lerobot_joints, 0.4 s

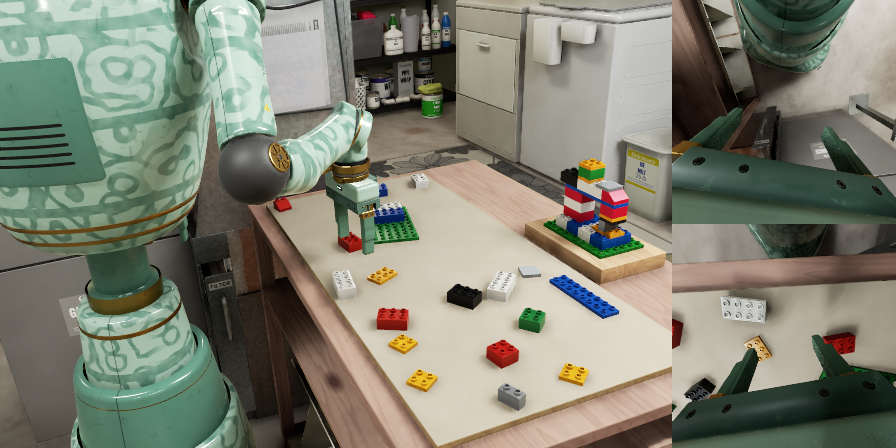R joints -41 7 30 128 60 -108 72, 116 -396 827, 1 0 -100, 83 56 1, 75. L joints -1 3 -45 103 40 -121 86, 244 32 789, 0 0 -100, 0 100 0, 110. Torso joints 420. Base. Camera -903 -473 1321, 91 10 -41, 7 -99 -8
{"right_j1.pos": -41.0, "right_j2.pos": 6.6, "right_j3.pos": 30.1, "right_j4.pos": 128.4, "right_j5.pos": 59.7, "right_j6.pos": -107.9, "right_j7.pos": 71.9, "right_grip.pos": 68, "left_j1.pos": -0.9, "left_j2.pos": 2.7, "left_j3.pos": -44.7, "left_j4.pos": 102.8, "left_j5.pos": 40.1, "left_j6.pos": -120.9, "left_j7.pos": 86.0, "left_grip.pos": 100, "t1.pos": 420.0, "forward.pos": 0.0, "left.pos": 0.0, "turn_left.pos": 0.0}

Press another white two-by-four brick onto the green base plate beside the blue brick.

{"right_j1.pos": -48.6, "right_j2.pos": -5.6, "right_j3.pos": 33.3, "right_j4.pos": 128.4, "right_j5.pos": 51.8, "right_j6.pos": -95.9, "right_j7.pos": 73.7, "right_grip.pos": 68, "left_j1.pos": -0.8, "left_j2.pos": 2.7, "left_j3.pos": -44.8, "left_j4.pos": 102.6, "left_j5.pos": 40.0, "left_j6.pos": -120.6, "left_j7.pos": 85.9, "left_grip.pos": 100, "t1.pos": 421.0, "forward.pos": -0.1, "left.pos": 0.1, "turn_left.pos": 0.0}
